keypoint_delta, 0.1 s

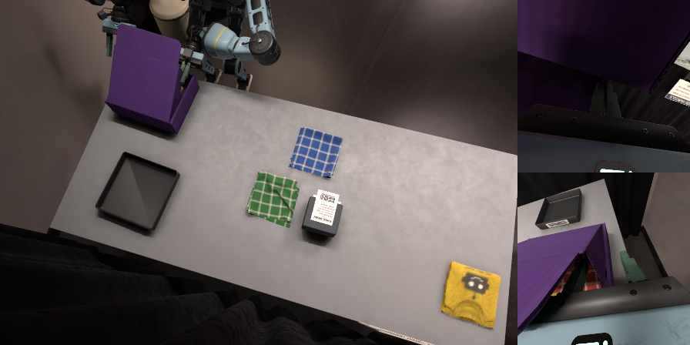R -591 1175 849, -23 59 -78, -96 1 29, 58. L -345 1204 752, -26 2 -96, 96 14 -26, 2. Base. Camera 2142, -4 95 30, 100 4 0

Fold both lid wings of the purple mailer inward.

R503501500502500501502500499 L498500494500498501508499498 B500500500
